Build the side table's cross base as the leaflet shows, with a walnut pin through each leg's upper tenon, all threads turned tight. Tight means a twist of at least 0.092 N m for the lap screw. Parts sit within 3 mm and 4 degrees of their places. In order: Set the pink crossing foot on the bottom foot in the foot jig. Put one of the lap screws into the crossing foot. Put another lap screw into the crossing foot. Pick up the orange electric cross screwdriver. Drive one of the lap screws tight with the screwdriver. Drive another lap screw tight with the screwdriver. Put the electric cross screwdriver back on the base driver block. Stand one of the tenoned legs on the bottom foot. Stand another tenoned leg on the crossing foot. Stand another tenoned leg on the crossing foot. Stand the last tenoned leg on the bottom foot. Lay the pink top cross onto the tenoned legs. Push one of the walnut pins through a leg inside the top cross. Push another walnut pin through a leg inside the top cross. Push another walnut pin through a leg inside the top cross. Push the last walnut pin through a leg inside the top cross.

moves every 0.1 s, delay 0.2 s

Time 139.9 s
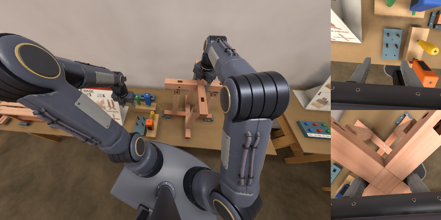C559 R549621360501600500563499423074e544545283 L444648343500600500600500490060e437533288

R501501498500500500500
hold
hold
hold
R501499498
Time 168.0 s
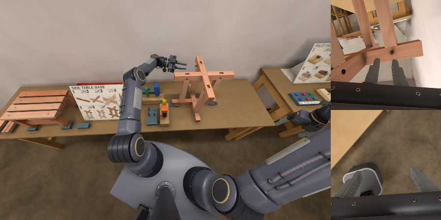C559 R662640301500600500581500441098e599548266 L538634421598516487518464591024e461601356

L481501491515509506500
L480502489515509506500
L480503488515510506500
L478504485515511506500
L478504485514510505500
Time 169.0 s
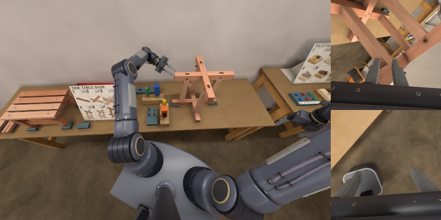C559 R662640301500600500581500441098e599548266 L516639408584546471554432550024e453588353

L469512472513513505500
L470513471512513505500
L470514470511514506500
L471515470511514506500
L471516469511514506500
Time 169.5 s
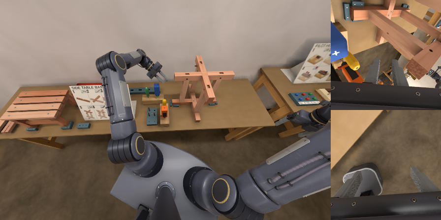C559 R663639301500600500581500441098e600548266 L500645394571561465569430518024e445575346

L473517469511515506500
L475518471511515506500
L476518472510515506500
L478518474510514506500
L482519476510514506500
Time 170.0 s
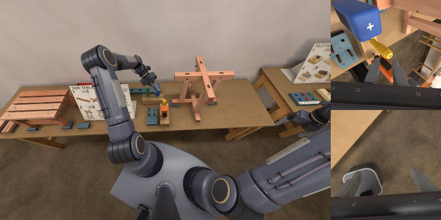C559 R663639301500600500581500441098e600548266 L486655379554576463577438484024e440565339

L486518479510514506500
L488518481510515506500
L490519483510515507500
L492519485511514507500
L495518487511514506500
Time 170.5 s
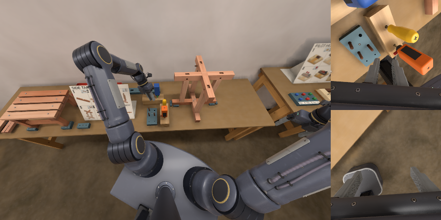C559 R663639301500600500581500441098e600548267 L477666367535587466574452452024e440559334

L497517489511514506500
L498518491511514506500
L500518492511513506500
L501518492511514506500
L502517494511513507500
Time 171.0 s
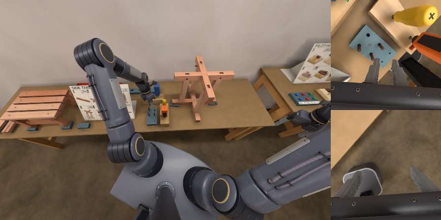C559 R663639301500600500581500441098e600548267 L475676361517596478562473426024e443556333

L504518495511513506500
L506519497511513506500
L506520498511513506500
L504517499507508503500
L501513499503503501500
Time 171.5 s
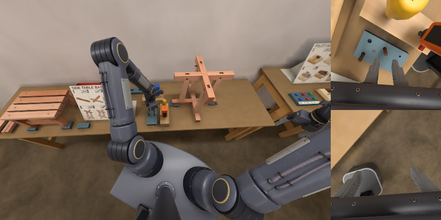C559 R663639301500600500581500441098e600548267 L478687359502600496543496410024e455556336

L499507499
L499502499
hold
hold
L499507499499500500500
L498514499
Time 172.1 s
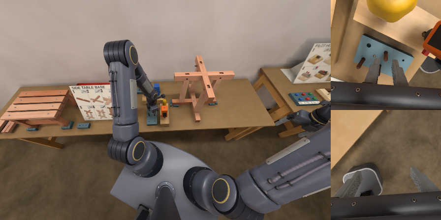C559 R663640301500600500581500441098e599548267 L478692359500600501538501408024e463559338

L498516499
L499513499
L500507499
hold
hold
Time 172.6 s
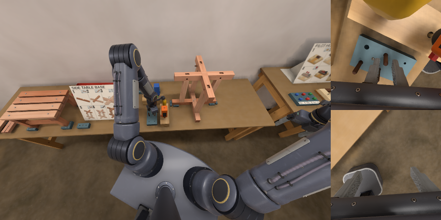C559 R663640301500600500581500441098e599548267 L478698359500600500538500408024e464564342

L499500500500500500476
hold
hold
hold
hold
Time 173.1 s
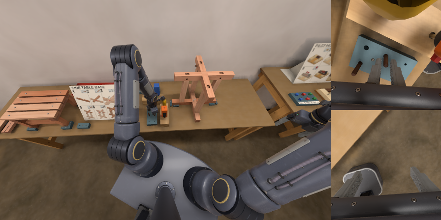C559 R663640301500600500581500441098e599548267 L478699359500600500538500408010e465565343

hold
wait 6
L500490500
L500478500
L500465499
L499456499499499499500
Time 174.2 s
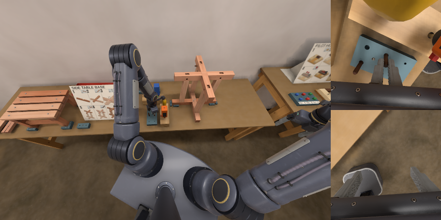C559 R663640301500600500581500441098e599548266 L478696359500600500538500408009e464563342

L498450500498498497500
L496448500496496494500
L495453501495493491500
L494458503493490488500
L495467503492490486500
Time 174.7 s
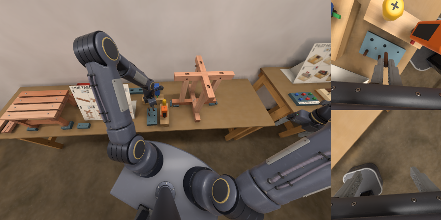C559 R663640301500600500581500441098e599548267 L477671359506600497542494410009e451548327

L496475503492490485500
L498482503493489485500
L499485504493489486500
L501488503492490486500
L503490502492490486500
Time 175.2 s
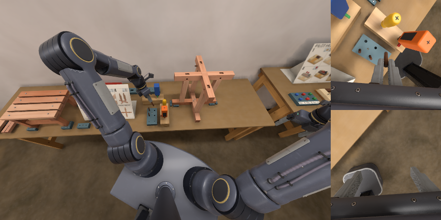C559 R663639301500600500581500441098e600549267 L475656361533594487554470422009e437545318

L506491503492490486500
L511490503493490485500
L518489502493490486500
L525488501492490486500
L535486501491491486500
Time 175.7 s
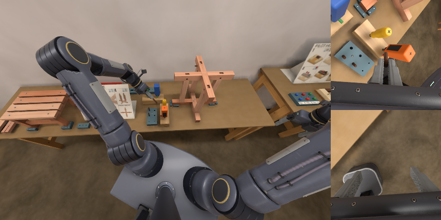C559 R663639301500600500581500441098e600549267 L479651363559579483556445438009e431549319

L544485500491492485500
L550485499492492485500
L552485499492491485500
L549487499491492485500
L544489499491492485500
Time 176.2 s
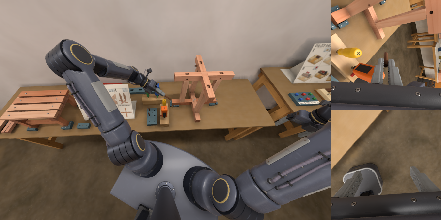C559 R663639301500600500581500441098e600549267 L502643364580558483547423458009e430553324

L538490500491492485500
L534491500491492485500
L530492500492491486500e499521516
L528493501492491486500
L527493501491492486500
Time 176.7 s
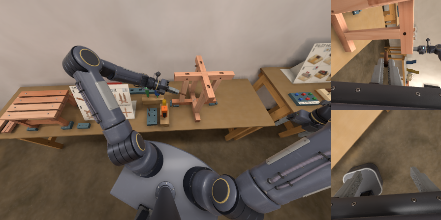C559 R663639301500600500581500441098e600548267 L524638364594531488528406479009e429562332

L527494501491492486500
L529494502492492486500
L531495502492492487500
L526497501495495492500
L518498500
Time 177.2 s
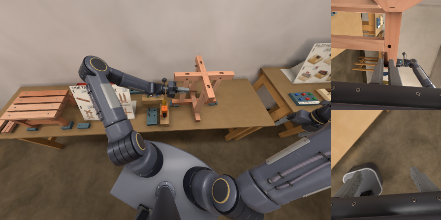C559 R663639301500600500581500441098e600548267 L540635365600505500505400497009e428577341

L508499500
L502499499
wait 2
L501499499
L503499500
L504498501
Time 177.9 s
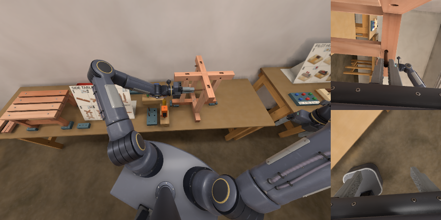C559 R663639301500600500581500441098e600548266 L546634366600500503500400500009e430584345

L505499500
L505499499
L505499499
L505499499
L504499500
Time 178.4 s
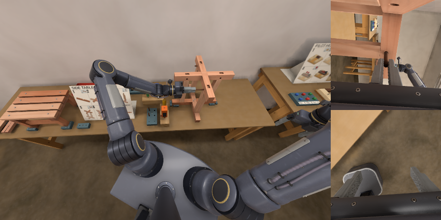C559 R663639301500600500581500441098e599548266 L549634366600500503500400500009e432585346

L504499500
L505500499
L505500499
L505499499
L505499499
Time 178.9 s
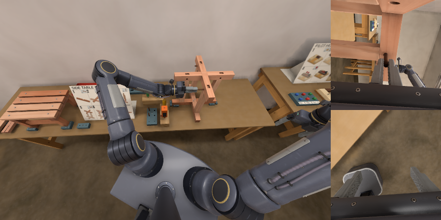C559 R663639301500600500581500441098e600548267 L552634366600500503500400500009e434586347

L505499499
L504499500
L504499500
L505499499
L505499499
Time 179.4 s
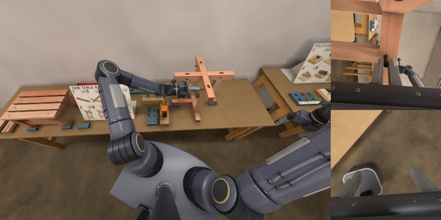C559 R663640301500600500581500441098e599548266 L555634366600500503500400500009e435587348

L505500499
L505500499
L505499500
L505499500
L504499499
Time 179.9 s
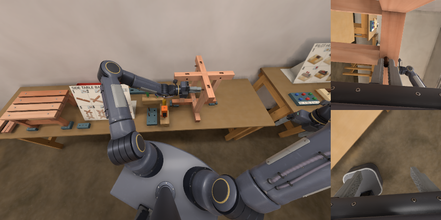C559 R663639301500600500581500441098e599548266 L558634366600500503500400500009e438588350

L505499499
L505499499
L505499499
L503499500
hold
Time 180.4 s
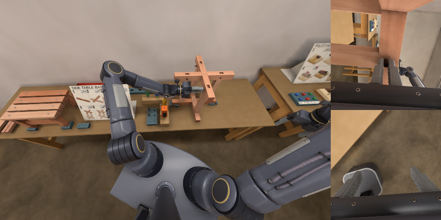C559 R663640301500600500581500441098e599548266 L561634367600500503500400500009e440589350

L500500499
hold
hold
L499499499500500500515
hold
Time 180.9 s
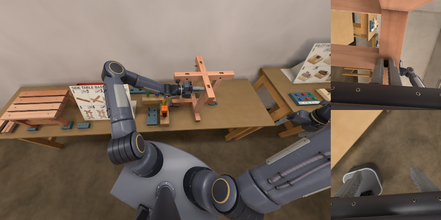C559 R663640301500600500581500441098e599548266 L562634367600500503500400500009e440589351

hold
hold
hold
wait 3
L489499499
L478500499500500501500
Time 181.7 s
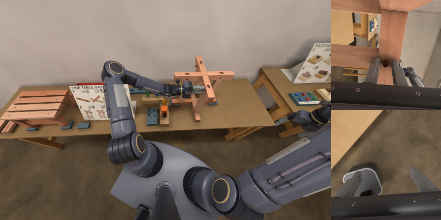C559 R663640301500600500581500441098e599548266 L562634367600500503500400500024e440589351

L469505500500500507500
L464509500500500513500
L464512502500500517500
L465513503500501519500
L465514503500501519500
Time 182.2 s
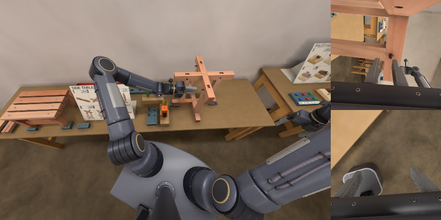C559 R663639301500600500581500441098e600548266 L548637367599513503513401500024e434580345

L464514502499501519500
L460514502499500520500
L458513502500500519500
L454513501500500519500
L449514501499500519500
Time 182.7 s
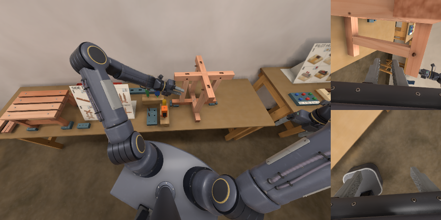C559 R663640301500600500581500441098e599548267 L527645369588548503548412501024e436560334

L446516500499500519500
L446518499499500519500
L448522499499500520500
L452524499499500520500
L457526500499500520500
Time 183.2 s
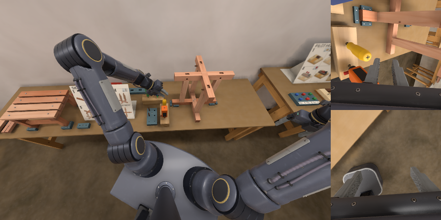C559 R663639301500600500581500441098e600548267 L499654370566575502575434502024e439549324

L463528500499500519500
L468530500499500519500
L470532500499500520500
L474532500500500520500
L476533500500500520500
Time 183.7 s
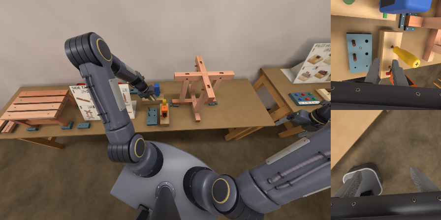C559 R663639301500600500581500441098e600549267 L478669370535594501593465504024e446549326

L478535500500500519500
L480536500500500518500
L487528500500500512500
L495519499
L499509499
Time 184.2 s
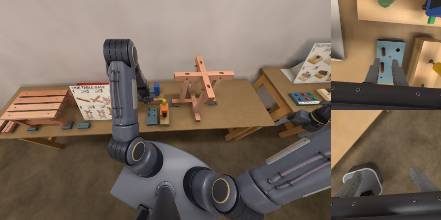C559 R663640301500600500581500441098e599548266 L466688371502600500600498504024e463556336

hold
hold
L500499499
L500500499
L500507499
L501514499
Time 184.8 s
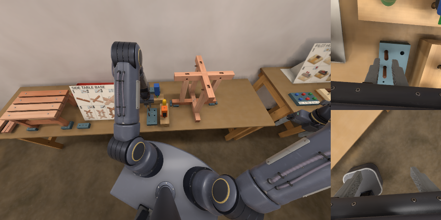C559 R663640301500600500581500441098e599548266 L466691371500600500600500504024e467560339

L501516500
L500514499
L499509499
L499502499500500500500
hold
